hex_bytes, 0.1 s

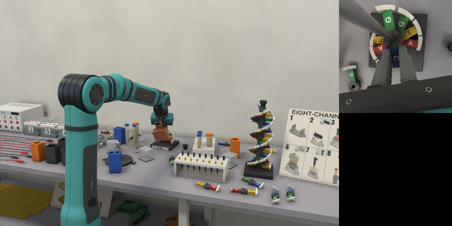R -34 501 1542, 7 89 45, 99 1 -17, 13. Base. Camera 590, 0 25 97, 100 1 0

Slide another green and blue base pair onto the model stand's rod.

80D7F47FB7DE7FF840FFF800800800
